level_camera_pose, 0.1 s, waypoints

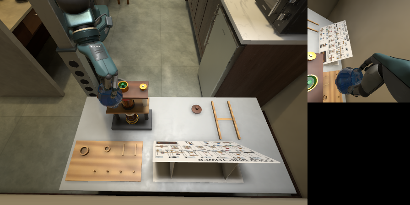R -144 365 279, -18 97 -15, 62 -1 -79, 31, tips 15 15 124, 15 78 125, 6 44 62. Base. Camera 787, 0 85 53, 100 1 0
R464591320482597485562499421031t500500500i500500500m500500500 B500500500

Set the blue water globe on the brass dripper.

R472586328483597485563499422016t502527494i503473494
